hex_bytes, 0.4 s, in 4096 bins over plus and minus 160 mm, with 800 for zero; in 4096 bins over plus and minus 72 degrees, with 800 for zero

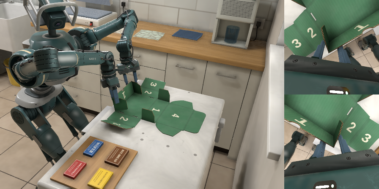R -95 686 1135, 22 97 -10, 39 -18 -90, 40. L -20 687 1303, 23 97 -10, -93 19 -31, 39. Base. Camera 748, 3 50 87, 100 -5 0

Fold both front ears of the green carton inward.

8457868067FE7FE567D9284787C80A80C800A83E5F800800800
